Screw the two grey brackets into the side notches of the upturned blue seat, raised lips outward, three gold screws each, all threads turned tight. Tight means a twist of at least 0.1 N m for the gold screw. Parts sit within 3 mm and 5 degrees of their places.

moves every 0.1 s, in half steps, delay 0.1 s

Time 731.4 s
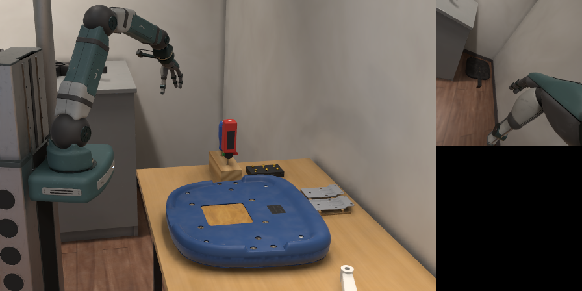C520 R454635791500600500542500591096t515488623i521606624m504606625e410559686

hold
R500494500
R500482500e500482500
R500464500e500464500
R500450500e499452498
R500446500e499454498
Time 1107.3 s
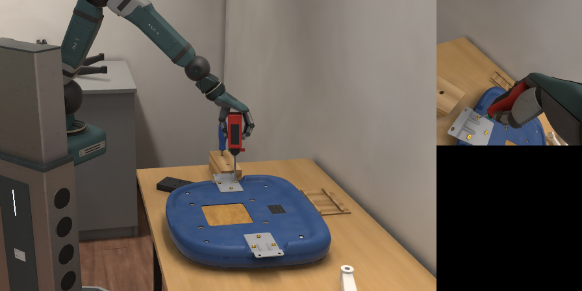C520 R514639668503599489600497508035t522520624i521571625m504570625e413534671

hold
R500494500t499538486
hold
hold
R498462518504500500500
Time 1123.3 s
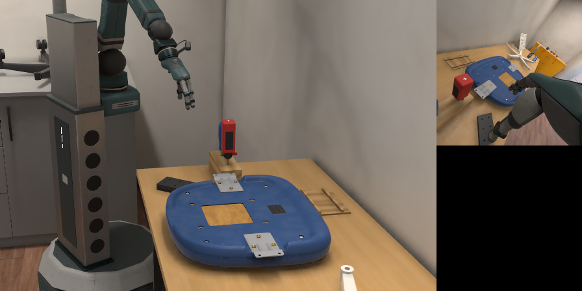C520 R474620694515599505536500407094t515492624i521601626m504601625e408531784

B504499494
B505499493
B512499483
B523499472
R503500501 B533498464
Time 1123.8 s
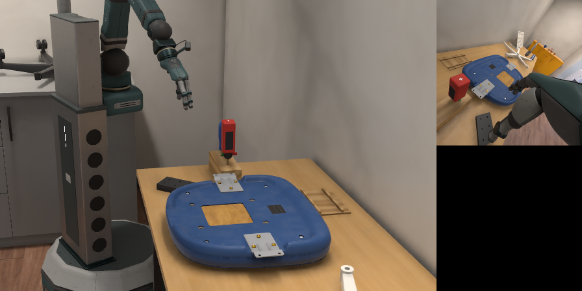C520 R472620692515599504531500405094t515492624i521601626m504601625e413531786

B542498457
B550498449
R500500500 B557497441
B563496432
B567496426
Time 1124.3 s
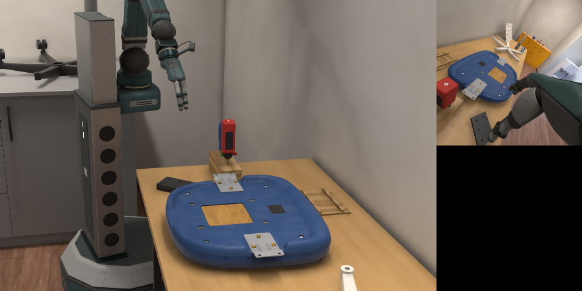C520 R471620689516599502514500401094t515492624i521601626m504601625e428531792

B569496424
B570496421
R499500499 B569495420
B567496423
B563496427
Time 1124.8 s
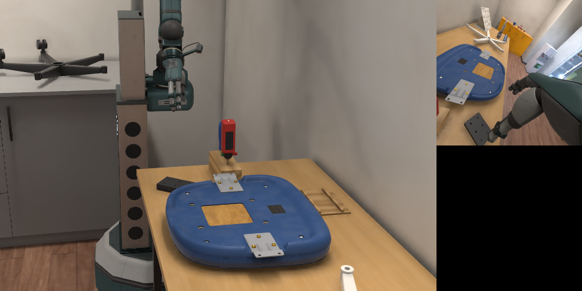C520 R469620686515599497482499402094t515492624i521601626m504601625e463531797

B558497433
B552497439
B544498449
R500500500 B536498459
B526499471
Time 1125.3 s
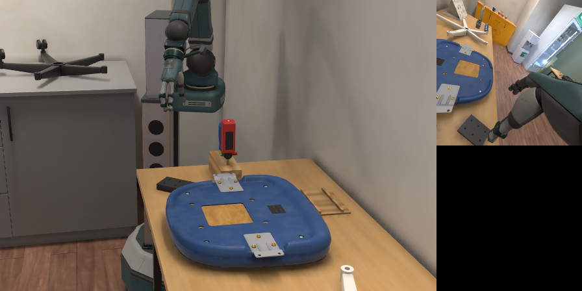C520 R467620684514599494462499407094t515492624i521601626m504601625e481531794

B516500483
R500500500
hold
R500500500
hold
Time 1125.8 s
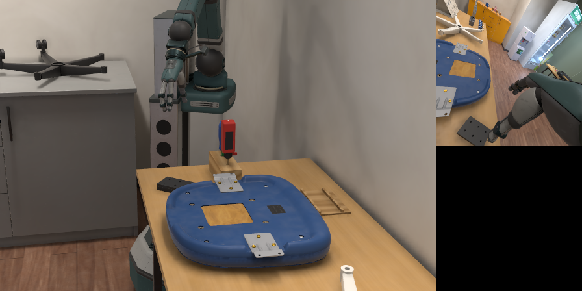C520 R467620683514599493457500410094t515492624i521601626m504601625e487531793

hold
hold
hold
hold
R500506500
